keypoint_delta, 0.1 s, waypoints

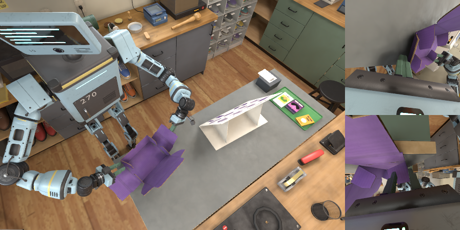R -283 1072 337, 62 49 61, -74 13 65, 31. L -7 1056 544, -45 74 -50, -50 -67 -55, 0. Base. Camera 1114, 0 84 54, 100 -1 0

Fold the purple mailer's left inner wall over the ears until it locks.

R509470471502496512457539498 L499499499500500500504505505 B500500500
